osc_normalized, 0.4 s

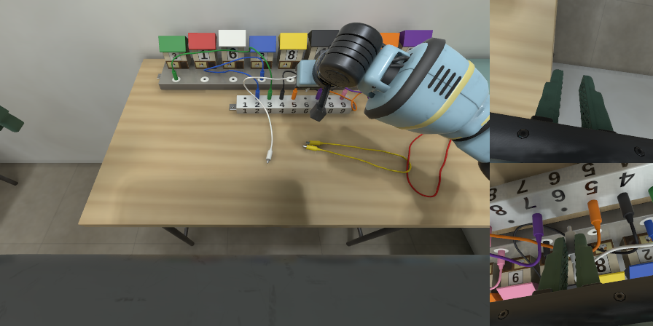R 655 -168 78, 64 -1 -77, 1 100 -1, 10. L 436 391 183, 8 0 -100, 8 100 0, 20. Base. Head 0 60. Camera 214 0 439, 50 0 -87, 0 -100 0

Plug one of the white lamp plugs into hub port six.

[-0.005, -0.005, -0.017, -0.005, 0.005, -0.002, 1.00, 0.000, 0.000, 0.000, 0.000, 0.000, 0.000, 0.64, 0.000, 0.000, 0.000, 0.000, 0.000]
